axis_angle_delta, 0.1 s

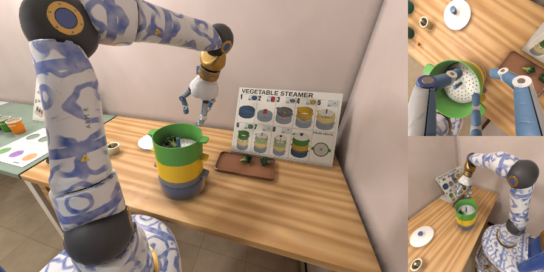R 482 -32 265, 18 35 -92, 8 -94 -34, 58, tips 0 -37 147, 32 18 147, -32 19 146. Base. Camera -88 -261 540, 81 29 -51, 32 -95 -3

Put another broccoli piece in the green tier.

position: 1.9 -2.4 -1.0; rotation: -0.43 -0.19 0.88 9.1; gripper: 5.8; thumb: 0.0 0.0 0.0; index: 0.0 0.0 0.0; middle: 0.0 0.0 0.0
base: 0.0 0.0 0.0
